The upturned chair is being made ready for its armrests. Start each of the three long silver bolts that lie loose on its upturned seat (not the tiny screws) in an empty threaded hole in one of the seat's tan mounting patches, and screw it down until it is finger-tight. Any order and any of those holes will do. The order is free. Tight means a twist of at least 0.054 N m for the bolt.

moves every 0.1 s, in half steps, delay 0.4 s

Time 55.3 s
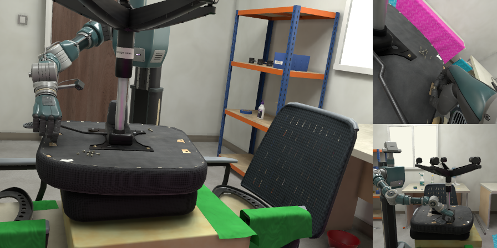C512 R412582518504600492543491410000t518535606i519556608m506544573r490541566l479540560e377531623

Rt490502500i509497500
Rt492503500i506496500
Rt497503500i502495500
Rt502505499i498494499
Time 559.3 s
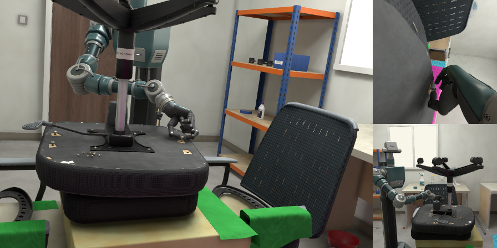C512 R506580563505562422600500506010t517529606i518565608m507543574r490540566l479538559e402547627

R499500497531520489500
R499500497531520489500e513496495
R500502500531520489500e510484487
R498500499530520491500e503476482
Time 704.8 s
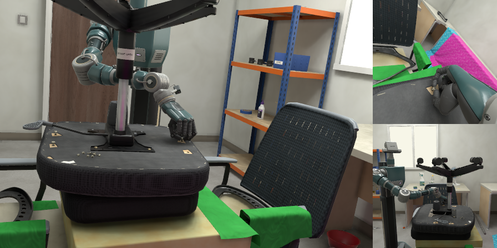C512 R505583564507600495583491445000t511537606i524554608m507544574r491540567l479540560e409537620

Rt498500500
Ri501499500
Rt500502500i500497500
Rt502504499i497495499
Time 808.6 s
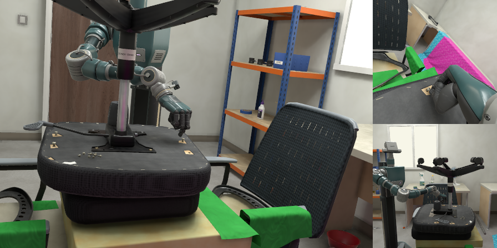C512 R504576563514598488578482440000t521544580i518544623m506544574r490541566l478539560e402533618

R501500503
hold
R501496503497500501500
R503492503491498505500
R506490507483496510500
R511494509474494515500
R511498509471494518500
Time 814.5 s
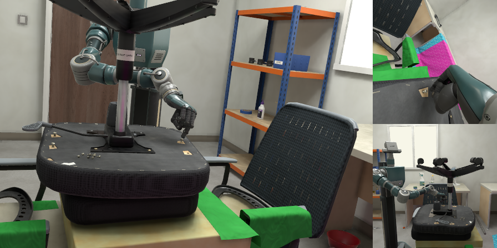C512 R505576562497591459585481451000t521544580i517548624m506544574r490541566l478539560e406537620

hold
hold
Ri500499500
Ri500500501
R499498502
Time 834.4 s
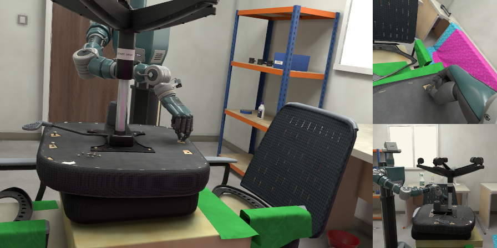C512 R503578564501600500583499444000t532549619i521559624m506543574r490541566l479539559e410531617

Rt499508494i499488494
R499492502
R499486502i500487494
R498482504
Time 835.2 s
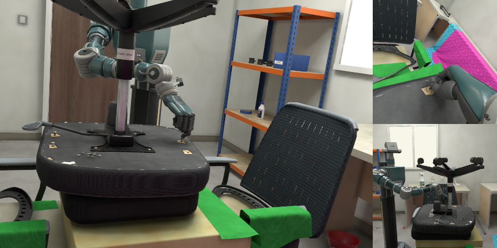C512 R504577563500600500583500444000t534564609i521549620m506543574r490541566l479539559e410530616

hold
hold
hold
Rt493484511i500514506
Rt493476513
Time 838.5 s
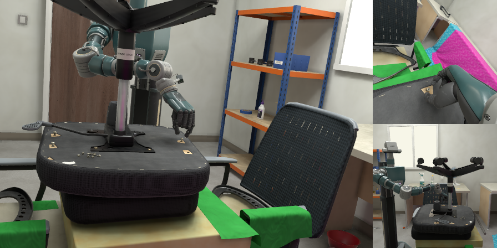C512 R505574565500600500583500444014t526525624i521565626m506543574r490541566l479539559e410529616

Rt491487500i495516500
Rt497483500i497518500
Rt500483500i499518499
Rt500483500i500515500
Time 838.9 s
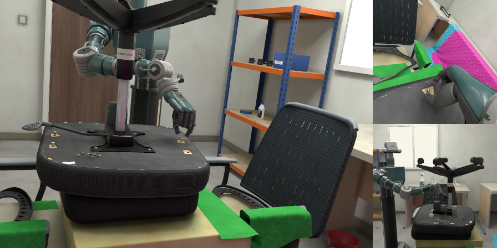C512 R505574565500600500583500444018t518523624i517569626m506543574r490541566l479539559e410529616

Rt500482499i500516499
Rt500486499i500511499
Rt500491498i500509498
hold
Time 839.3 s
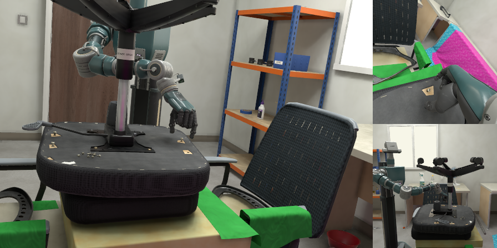C512 R505574565500600500583500444050t515502625i515592626m506543574r490541566l479539559e410529616

Rt500509501i500493501
Rt500515501i500488501
Rt500516501i500488501
Rt500512500
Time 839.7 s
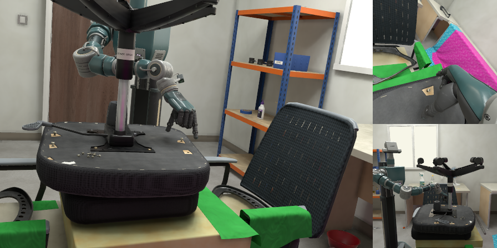C512 R505574565500600500583500444071t515488623i515604624m506543574r490541566l479539559e410529616

Rt500513500i500492499
Rt500514500i500490499
Rt500512500i500490500
Rt500510500i500489500
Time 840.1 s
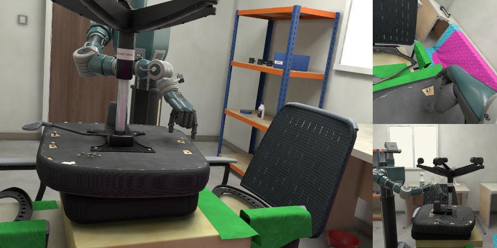C512 R505574565500600500583500444047t515505624i515591626m506543574r490541566l479539559e410529616

Rt500508500i500488500
Rt500508500i500488500
Ri500491500
Rt501508498i501491498m500500499r500500499
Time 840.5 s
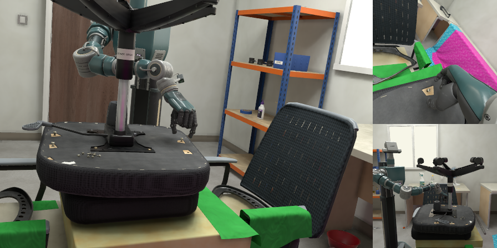C512 R505574565500600500583500444024t515521624i515576625m506543574r490541566l479539559e410529616

Rt499500500i500498500m500501500r500499500
Rt500501500i500499500
Rt501512497i502487497m500500499r500500499l500501499
Rt500501500i500499500m500500501r500500501l500501500
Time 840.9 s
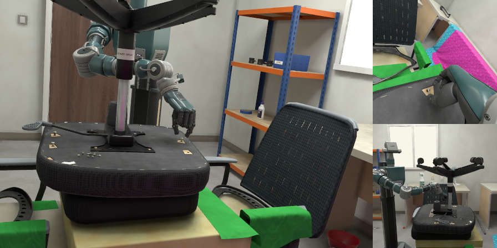C512 R505574565500600500583500444011t515528624i515565625m507543574r490541566l479539559e410529616

Rt500505499i500495499m499500500r500501500
Rt501514495i502487495m500500498r500500498l501500498
Rt500501500i500499500m499500500r499500500l501500500
Rt499493502i498508502m500500501r500500501
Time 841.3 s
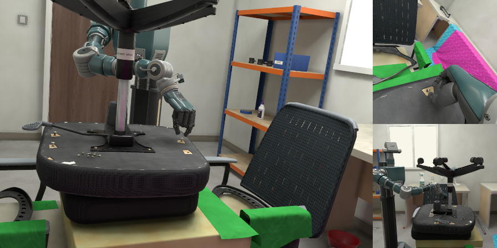C512 R505574565500600500583500444002t516534623i516559624m507544574r490540565l478539559e410529616

Rt499490503r500500502l500500502
hold
Ri500502501
hold
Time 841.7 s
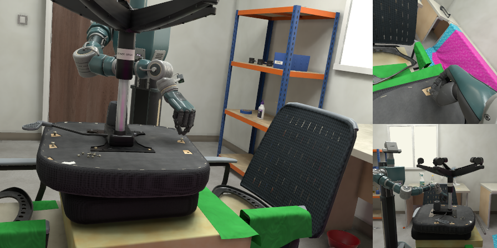C512 R505574565500600500583500444000t515537623i516557624m506544573r490540565l479539559e410529616

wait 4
R501508503
R501518503
R501520503
R499516502
R498510504
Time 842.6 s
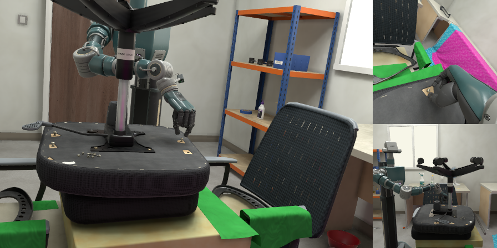C512 R505575565500600500583500444008t515531624i516563626m506544574r490540566l479539560e410529616

hold
hold
hold
hold
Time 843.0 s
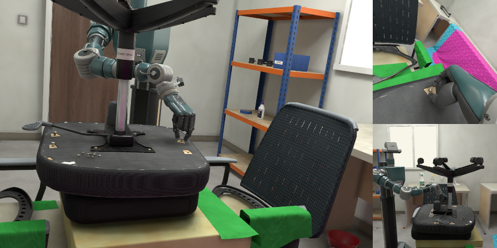C512 R505578565500600500583500444008t515531624i516563626m506544574r490540566l479539560e411531617

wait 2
Rt500505500i500494500
hold
Rt500505500i500494500
Rt500504500i501495500
Rt500504500i500499499
Rt500505498i501492497
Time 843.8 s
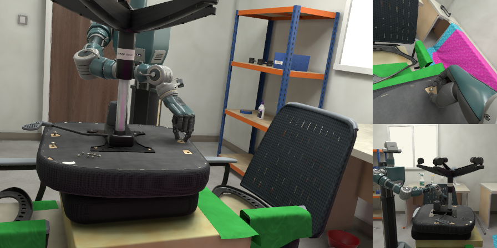C512 R505579565500600500583500444005t515533624i516560626m506544574r490540566l479539560e410531617

Rt502516494i504480492m500500497r500500497l500500498
Rt504526488i506470486
Rt505531484i506466481m500500497r500500497l501500497
Rt506531484i504465479m500500497r500500497
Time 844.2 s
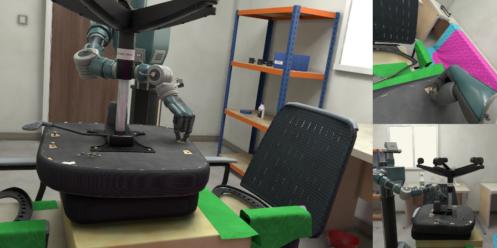C512 R505579565500600500583500444000t515536625i516558626m506544574r490540566l479539560e410531617

Rt507524487m500500497r500500497l501501498
R498498510t507518490i506468481m500500497r500500497l501500498
Ri506468481m500500497r500500497l500500498
R497494507t505491506i499503501m500500506r500500505l500499504
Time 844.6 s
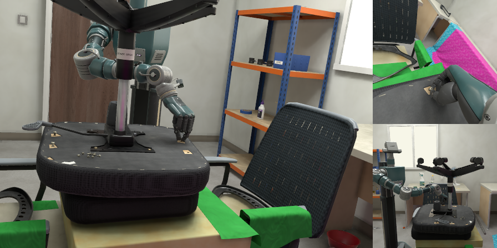C512 R505579564501600499583499444000t512550619i517553625m506544571r490540563l479539557e411531617

R498486506
R498482504t505493505
Rt506503499i502487495m500500501r500500501l500500501
Rt505521490i505473488m500500497r500500497l500500498
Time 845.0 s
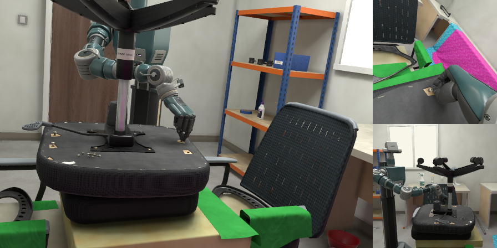C512 R505578564500600500583499444000t510550619i517554625m506544568r490540561l479539555e411531617

Rt506532482i507465480l501500497
R499496502m500500497r500500497
R499490502m500500497r500500497l501501497e498488495
R499486502t508531483m500500497r500500497e497482492
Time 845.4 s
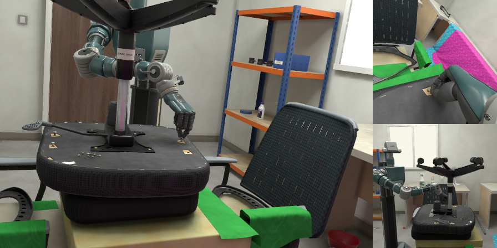C512 R505576564500600500583500444000t514544623i517552625m506544572r490540564l479539558e411530616

R499490502m500500497r500500497l500500498
Rt508525486i506474485m500500497r500500497l500500498
Rt506517492i504482491m500500497l500500498
Rt505508496i503490496m500500497r500501497l500501498
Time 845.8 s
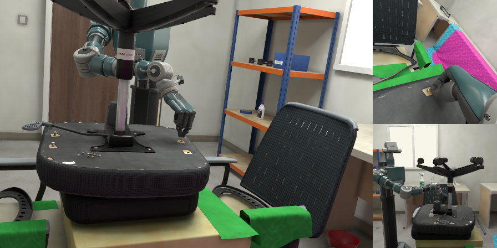C512 R505575564500600500583500444000t511545623i517550624m506544569r490540561l479540555e410528616

Rt504500499i502499500m500500497l500501498
Rt503499499i501501500m500500497r499501498
Rt501499500i499502501m500501499r499501500
Rt501493502i500511503m500499506
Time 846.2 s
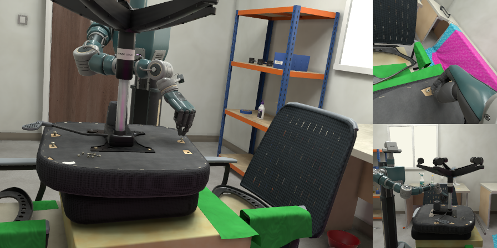C512 R505574564500600500583500444000t512543623i517550625m506544565r491540558l479540553e410527615

Rt500479504i500526504m499501529r500500502l500500501
Rt500460503i503542501m499524554
Rt501456499i505541496m500559553r500499505l501499505
Ri505525496m501554532l500499504
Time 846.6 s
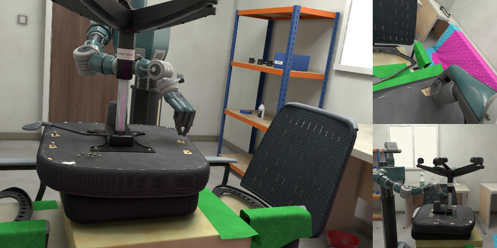C512 R505574564500600500583500444000t514538624i519558627m506543567r490541557l479541551e410527615

Rt501482496i503514496l501498504
Ri501508498m501516500r500500502l500499503
Rr500500502
Rt500504501i500501500m500500499r500500504l500500503
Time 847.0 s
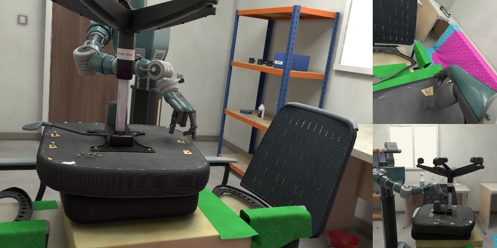C512 R505575564500600500583500444085t515495625i523598627m506590626r490540561l479540555e410527615

Rt500511502i500493501m500490500
Rt500516501i500486501m500489499
Rt500513500i500490500m500488500
Rt500510500i500495499m500488500
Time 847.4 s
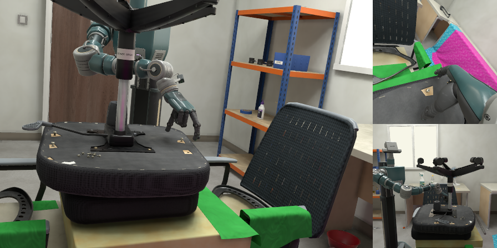C512 R505575564500600500583500444096t515490623i524605625m506602625r490540565l478538559e410527615

Rt500511500i500494499m500488500
Rt500514500i500490500m500488500
Rt500512500i500490500m500488500
Rt500510500i500489500m500488500
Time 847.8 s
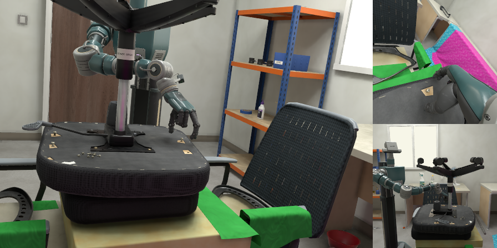C512 R505574564500600500583500444071t515505624i524592626m506589625r490540566l479539560e410527615

Rt500509500i500489500m500488500
Rt500509500i500488500m500495500
Rt500503500i500488500m500495500
Rt500503500i500494500
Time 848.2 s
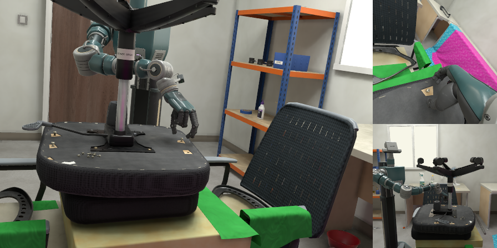C512 R505574564500600500583500444043t515519625i524580626m506573625r490540566l479539560e410527615

Rt500502499i500498499
Rt501512497i499495498m500494498r500500498l500501498
Rt500502500i500498500m500500499r500499500l500501500
Rt501505499i500496500m500497499r500500499l501500499
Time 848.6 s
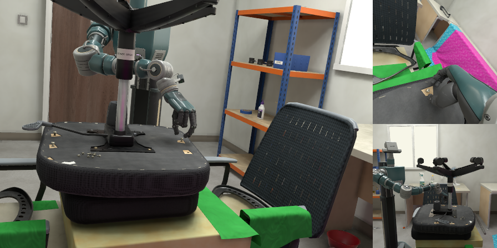C512 R505575564500600500583500444025t515526625i524566626m506566625r490540566l479539560e410527615

Rt500495501i501502501m500503501
Rt500497501i500501500r500501501l501500500
Rr500500501l500500501
hold
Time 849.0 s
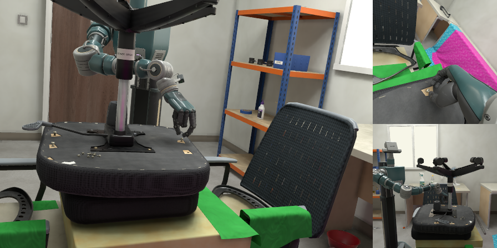C512 R505575564500600500583500444015t515532623i523563625m506562624r490540565l479539559e410527615

hold
R500504506
R500510511
R498516510
R498516506
R499512502
R500508500
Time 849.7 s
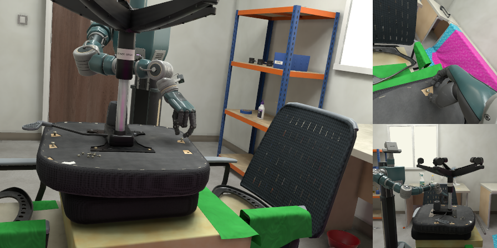C512 R505575565500600500583500444021t515529624i523564625m506565625r490540566l479539560e410528616

hold
hold
hold
hold
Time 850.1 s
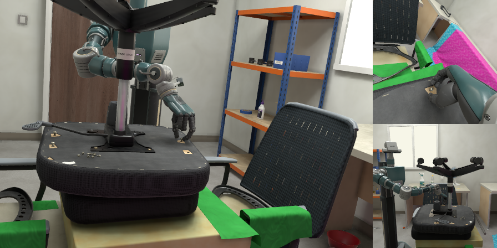C512 R505578565500600500583500444021t515529625i523564625m506565625r490540566l479539560e410530616

hold
Rt500506500i500496500m500495500
hold
Rt500506500i500496500m500495500
Rt500505500i500495500m500495500
Rt500505500m500495500
Rt500505500i500495500m500495500
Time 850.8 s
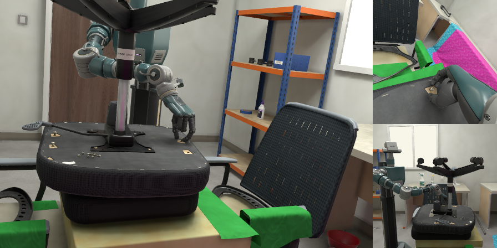C512 R505578565500600500583500444016t515532625i523563625m506562625r490540566l479539560e410530616

Rt500500499i500495500m500495500
Rt500499499i500499500m500495500
Rt501514495i499494497m499495497r500500499l500500499
Rt503527489i497489495m499491494r500500497l500500497
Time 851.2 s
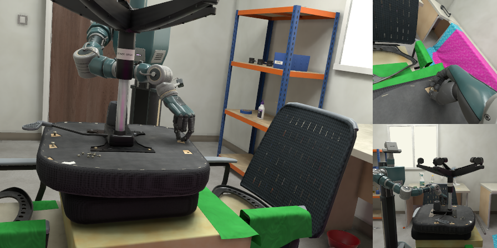C512 R505578565500600500583500444005t515537625i524557625m506556625r490540566l479539560e410530616

Rt504536483i497485493m499488492l501500497
R501498503500500500500t505533484i496484493m499491495r500500497
Ri496485493m499493496r500500497l501501497
Rt504531484i496484493
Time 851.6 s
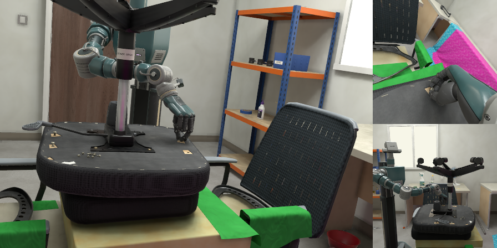C512 R505579565500600500583500444001t515538624i524555625m506551624r490540566l479539559e410530616

Rr500500497
Ri498490495r500500497l500500498
Rl500500498
Rr500501497l500500498
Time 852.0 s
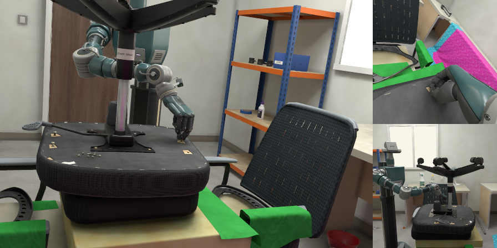C512 R504578567500600500583500444000t516545623i522550623m505543619r490540562l479540555e410530616

R505500493l500501498
hold
Rr499501499
Rl500501499
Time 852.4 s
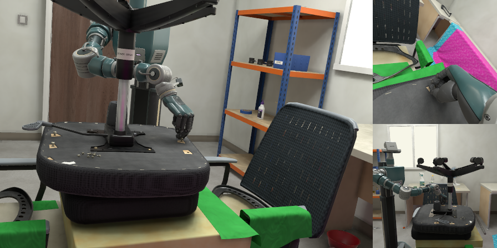C512 R504578567500600500583500444000t516545623i523551624m505542619r490540558l479540552e410530616

Rr500502499
hold
Rt505535478i497484492m500494496
R506502492t505537476i496483491m500493495
R508502491t506537476
hold
R511502489
hold
R511502489
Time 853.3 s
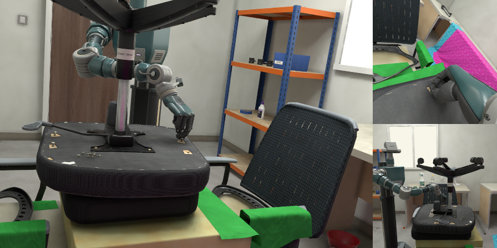C512 R504578567500600501583500444000t516545623i523551623m505541618r490543556l478542551e410530616

hold
Rt505538475
hold
hold
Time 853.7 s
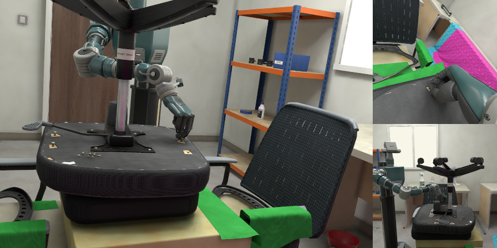C512 R504579566500600501583501444000t516545623i524550623m505540617r490543556l478542551e411530616

hold
R503500497
R499498502
R496494505i495484492
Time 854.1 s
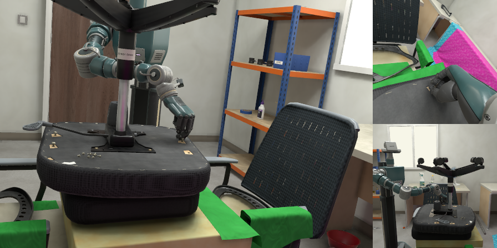C512 R504579566500600501583500444000t516545623i524550623m505540617r490543556l478542551e411530616

R496490505t506535477m500495497
R499484502i495483491
R501484503t506527482i495483491m500495497
Rt506527482i495482491
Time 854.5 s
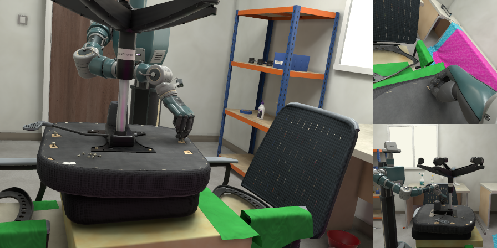C512 R504579567500600500583500444000t515549621i524551624m505540617r490543556l478542551e409530616

Rt506528481m499494497
hold
R502498501t505521486i495487494m500495498r499501498l500501499
R506492496t503514492i497491496m500499499l500501498
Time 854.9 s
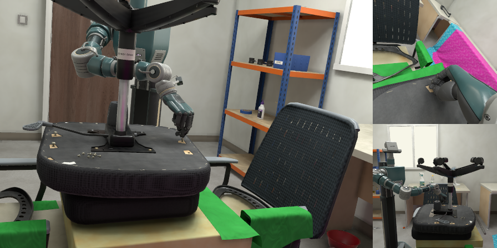C512 R504576567500600500583500444000t515556618i524548623m505541618r490543556l478542551e408529616

R510486491t502507497i498495499m499502501r499501498
Rt501498502i498500501m500506503r500501498l500501498
Rt500491504i499503502m500509504r500501498
Rt500489504i500502501m500509504r500500501l500499501
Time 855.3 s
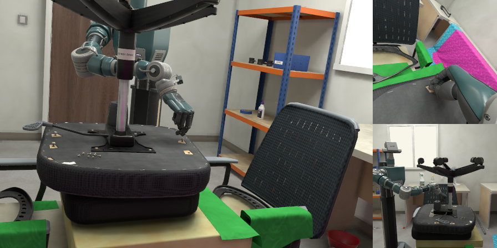C512 R504576567500600500583500444000t516557618i525547623m505541619r490543555l478542550e409529616

Rr500499504l501498504
Rm500508505r500499505l501498505
Rt499490503i501501500r500499504l501498504
Rt499489503m499509505l501500501
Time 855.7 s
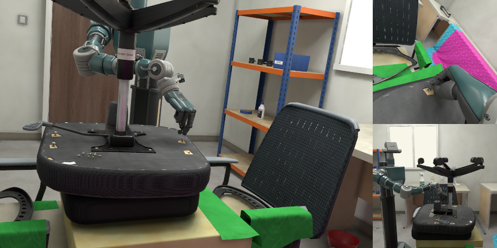C512 R505574565500600500583500444000t516555620i525551626m505544619r490544553l477543548e410528616

Rt498483504i501507502m499513506r500498503l500500502
Rt498475504i503513503m498521506r500498504l500500503
Rt497471504i502515503m498523505r500499503l500499503
Rt498480502i500512501m500516502r500500502l500499502
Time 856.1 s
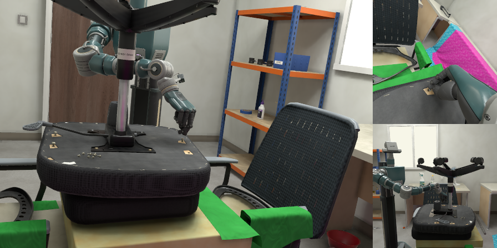C512 R505574565500600500583500444000t516554619i526551625m505544619r490542558l478541553e410528616

Ri499508501r500500502l500500502
Ri499504500m502502501r500500502
Rt501500501i498500499r500500502l501500502
Ri498500499r500500502
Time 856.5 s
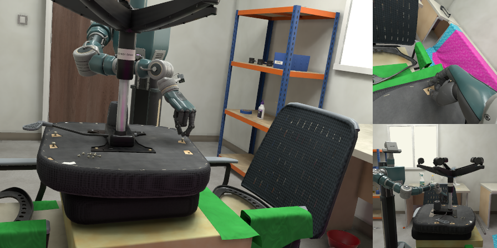C512 R505574565500600500583500444019t514530623i528564628m503564625r490540562l478540556e410528616

Ri498498498m501499500r500500502
Rl500499501
Rt500501500
hold
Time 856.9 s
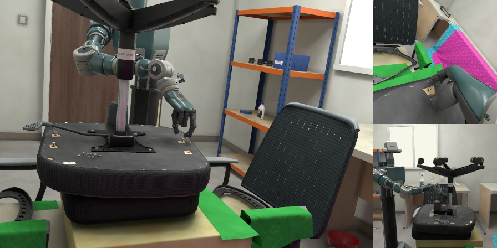C512 R505574565500600500583500444028t514525624i526568628m505568626r490540564l478540558e410528616

Ri499500499
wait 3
Rt502501500i500502500
Rt520510499i501511501m501508502r500500502l501500501
Rt543528489i503543496m501525504r499502524l500499509
Rt549546474i503560484m500556497r495535552l495512534
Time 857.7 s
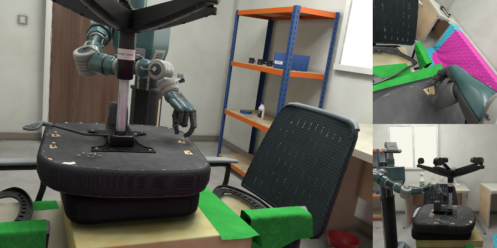C512 R505574565500600500583500444026t515526624i524567625m506567625r490540566l478539559e410528616

Rt530557460i502558473m498568482r493588539l485551542
Rt497554458i500532479m498558473r494596510l478579518
Rt488534473i499513489m498531478l483565496
Rt497511489i499504496m499507494r500522486l494532486
Rt501496502i495488511m499487510r500505495l501510492
